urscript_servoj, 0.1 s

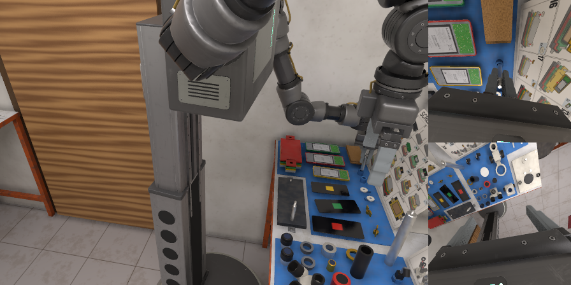R joints 133 34 -123 138 -60 19 -171, 381 -240 481, 0 0 -100, 0 -100 0, 110. L joints 18 6 16 72 17 -91 50, 505 418 72, 0 0 -100, 99 -11 0, 11. Torso joints 929. Base. Camera 267 -738 775, -28 80 -53, 94 34 1
servoj([2.3232, 0.6000, -2.1506, 2.4149, -1.0494, 0.3229, -2.9926]) # right
rq_move(0) # right
servoj([0.3220, 0.1019, 0.2749, 1.2574, 0.3037, -1.5919, 0.8665]) # left
rq_move(229) # left
set_torso([0.929])
set_base([0.000, 0.000, 0.0000])

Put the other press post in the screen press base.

servoj([0.2768, 0.1003, 0.2379, 1.3555, 0.3631, -1.6504, 0.9318]) # left
rq_move(255) # left
set_base([0.000, 0.000, -0.0005])
